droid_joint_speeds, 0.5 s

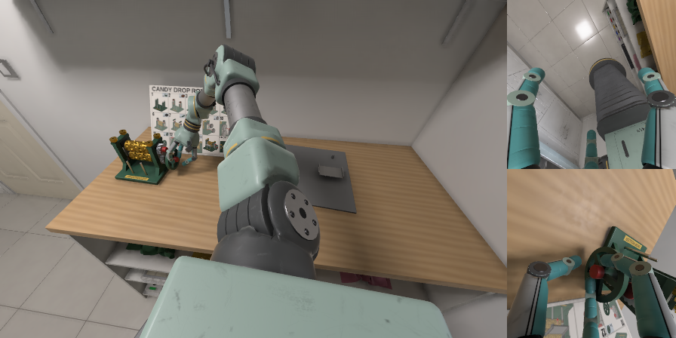R joints -47 115 -12 66 -8 51 104, 447 -642 73, 44 25 -86, 90 -11 42, 36, tips 0 -26 146, 23 11 146, -23 11 146. L joints 129 10 -94 76 -99 128 -68, 452 11 433, 0 0 -100, 0 -100 0, 142, tips 0 82 147, 71 -41 147, -71 -41 147. Torso joints 402. Base. Head -80 42. Camera 40 -86 583, 13 -73 -67, -98 -18 0

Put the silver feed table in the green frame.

[0.56, 0.05, -0.49, 0.24, -0.04, 0.01, 0.00, 0.73, 0.000, -0.004, 0.002, 0.000, 0.000, 0.000, 0.001, -0.001, 0.000, 0.00, 0.00, 0.00, 0.00, 0.00, 0.00, 0.00, 0.00, 0.000, 0.000, 0.000, 0.000, 0.000, 0.000, 0.000, 0.000, 0.000, 0.000, 0.000, 0.000, 0.000, 0.00, 0.00]
